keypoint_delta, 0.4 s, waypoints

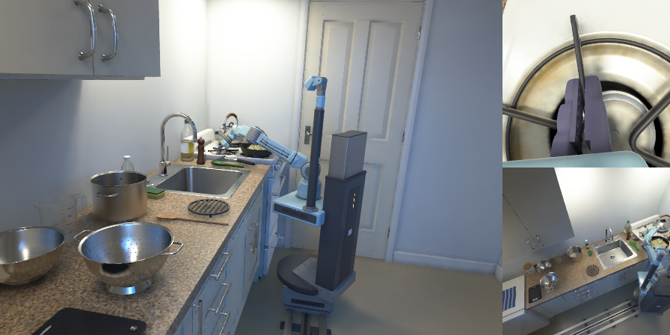R -221 512 2422, -69 71 -16, -25 -3 97, 3. Base. Camera 558, 1 25 97, 100 -4 0

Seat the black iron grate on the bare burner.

R500497500504500486497500514 B500500500
